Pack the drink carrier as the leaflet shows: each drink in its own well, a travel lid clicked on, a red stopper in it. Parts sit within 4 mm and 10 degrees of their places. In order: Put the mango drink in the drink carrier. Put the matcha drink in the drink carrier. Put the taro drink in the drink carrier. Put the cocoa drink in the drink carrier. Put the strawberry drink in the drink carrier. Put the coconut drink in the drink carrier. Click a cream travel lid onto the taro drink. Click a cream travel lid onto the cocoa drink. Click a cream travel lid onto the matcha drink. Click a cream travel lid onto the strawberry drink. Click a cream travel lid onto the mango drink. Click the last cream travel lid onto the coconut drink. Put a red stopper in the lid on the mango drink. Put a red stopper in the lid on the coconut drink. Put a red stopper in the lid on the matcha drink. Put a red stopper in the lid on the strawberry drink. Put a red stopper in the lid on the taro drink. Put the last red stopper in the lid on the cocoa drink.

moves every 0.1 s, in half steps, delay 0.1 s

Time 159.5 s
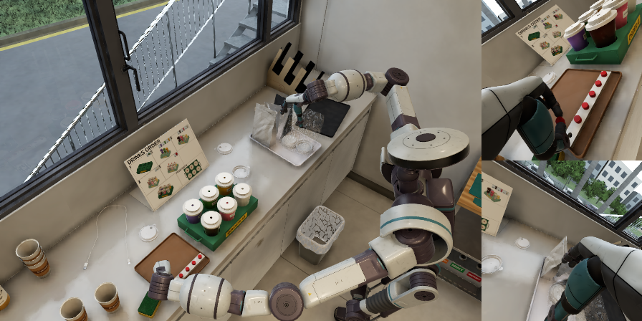C545 R562807638500600500443500582116t521490653i530626655m506626655e684768658 L424872452498600505533506406003t524460633i527427635m509446582e539820399

L538454589t500495499i500504498m500499498
L539454592t500494498i500505497m500499498
L539456592m500499498
L539456592t501493497i501506497
L539456592i501507497
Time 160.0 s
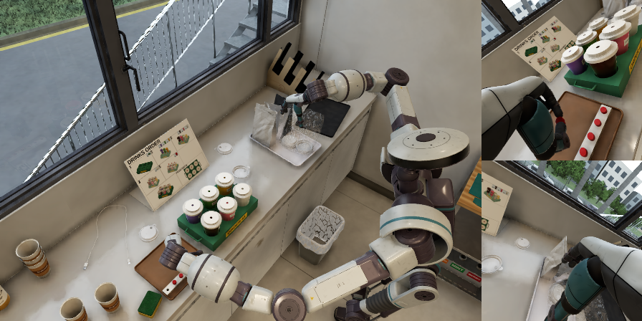C545 R562807638500600500443500582116t521490653i530626655m506626655e684768659 L434859476498600505533506406004t524460633i527427635m509444579e540821398

L539456592e490492518
L539456592e488488521
L539456592e487490525
L538466586
L533472582
